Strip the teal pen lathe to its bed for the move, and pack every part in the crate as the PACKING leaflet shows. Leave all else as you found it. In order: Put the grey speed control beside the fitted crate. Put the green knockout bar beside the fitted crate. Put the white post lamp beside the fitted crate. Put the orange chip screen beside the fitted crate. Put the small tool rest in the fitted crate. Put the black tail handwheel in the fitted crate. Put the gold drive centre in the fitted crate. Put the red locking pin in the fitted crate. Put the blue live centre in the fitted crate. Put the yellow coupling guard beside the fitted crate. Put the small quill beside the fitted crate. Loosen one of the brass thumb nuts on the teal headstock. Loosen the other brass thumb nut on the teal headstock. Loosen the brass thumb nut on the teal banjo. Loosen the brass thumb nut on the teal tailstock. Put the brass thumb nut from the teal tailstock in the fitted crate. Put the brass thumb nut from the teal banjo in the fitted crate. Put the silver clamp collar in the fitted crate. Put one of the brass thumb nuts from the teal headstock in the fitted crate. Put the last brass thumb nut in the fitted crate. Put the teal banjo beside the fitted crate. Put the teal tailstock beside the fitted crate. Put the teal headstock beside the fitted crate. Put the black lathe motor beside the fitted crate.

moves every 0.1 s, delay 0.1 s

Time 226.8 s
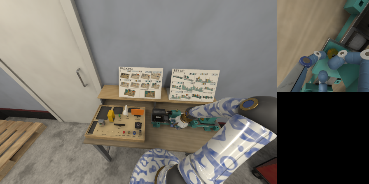C542 R576683345493598518510483598010t500501646i516510609m484510609e583553289 E504542

R480500513t500499500e488499514
R492499519e498504512
R506499511e507505503
R516500500e511504494
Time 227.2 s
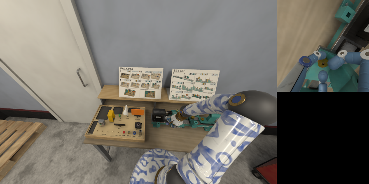C542 R572683350493598518510483598009t500500646i516510609m484510609e581554292 E504542

R522500497e514504491
R525500500e514505491
R514501494t500504499e506500491
R498501485t500505498e496494492
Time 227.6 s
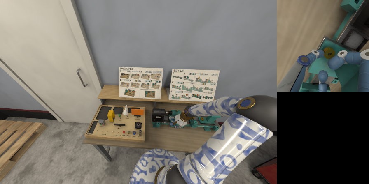C542 R579683349493598518511483598012t500496648i516510609m484510609e585556290 E504542

R482500487t500504499e487491500
R474499498t500502499e482493509
R480500513e488499514
R492500519t500499500e498505512
